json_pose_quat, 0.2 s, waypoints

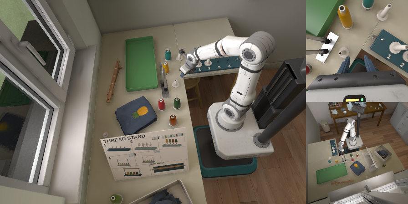R 288 -307 892, 18 -25 -95, -80 -61 1, 44. Base. Camera 440 497 1907, 6 -52 -85, -99 7 -11
{"arm": {"position": [0.288, -0.307, 0.892], "rotation": [0.073, 0.885, -0.438, 0.139], "gripper": 0.044}, "base": [0.000, 0.000, 0.000]}

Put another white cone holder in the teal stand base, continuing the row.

{"arm": {"position": [0.328, -0.290, 0.891], "rotation": [0.063, 0.904, -0.396, 0.146]}}
